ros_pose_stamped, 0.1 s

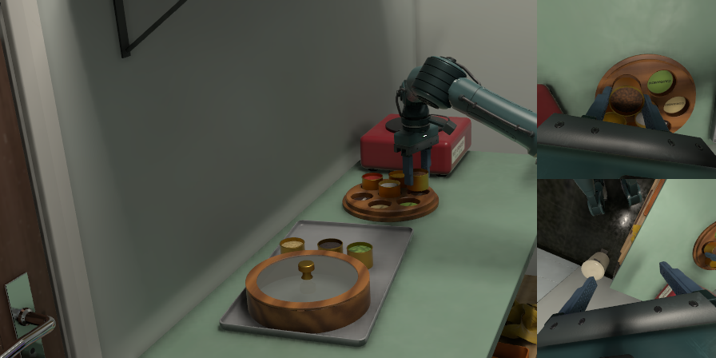R 415 31 290, 0 0 -100, 0 100 0, 110. L 506 372 65, 1 -1 -100, -46 89 -1, 52. Base. Camera -1095 1052 705, 92 -18 -34, -22 -97 -8
right_pose: {position: {x: 0.4153, y: 0.0312, z: 0.2899}, orientation: {x: 0.000, y: 1.000, z: 0.000, w: 0.000}}
right_gripper: {position: 0.1100}
left_pose: {position: {x: 0.5057, y: 0.3723, z: 0.0645}, orientation: {x: -0.239, y: 0.971, z: -0.004, w: 0.003}}
left_gripper: {position: 0.0516}
base: {forward: 0.0000, left: 0.0000, turn_left: 0.000}

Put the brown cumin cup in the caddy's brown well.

right_pose: {position: {x: 0.4153, y: 0.0311, z: 0.2899}, orientation: {x: 0.000, y: 1.000, z: 0.000, w: 0.000}}
left_pose: {position: {x: 0.5057, y: 0.3723, z: 0.0505}, orientation: {x: -0.239, y: 0.971, z: -0.004, w: 0.003}}
left_gripper: {position: 0.0414}
